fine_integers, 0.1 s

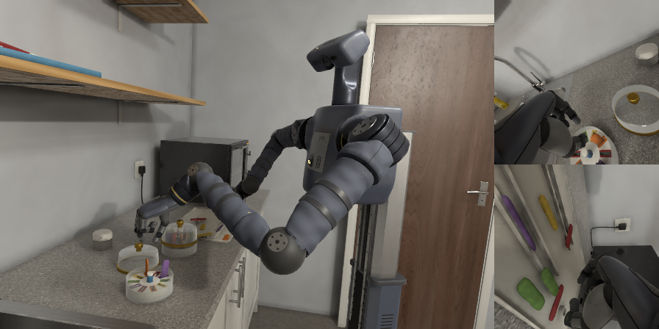R 312 -517 55, -19 -65 -74, 94 -33 5, 15, tips 17 26 106, 17 68 108, 6 44 74, -10 40 66, -21 39 60. L 596 34 136, 14 -7 -99, -99 -5 -13, 8, tips 15 -30 124, 15 -63 125, 7 -44 74, -10 -40 66, -22 -39 60. Base. Camera 491 898 463, -17 -98 -13, -98 17 5
31209,-51685,5521,21088,14716,-7739,1527,1692,2573,10594,1704,6844,10775,650,4357,7427,-981,3985,6576,-2130,3931,5974,59581,3439,13603,-22347,21297,-2234,832,1489,-3025,12433,1518,-6336,12502,654,-4378,7412,-969,-3965,6585,-2169,-3874,5984,0,0,0

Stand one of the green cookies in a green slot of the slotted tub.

31212,-51698,5525,21084,14714,-7741,1547,1688,2568,10593,1677,6842,10766,650,4360,7440,-988,3921,6508,-2110,3924,5977,59073,3519,15311,-19399,24049,-3397,846,1499,-3044,12440,1479,-6364,12499,650,-4375,7433,-971,-3971,6596,-2154,-3864,5985,4,-1,-1
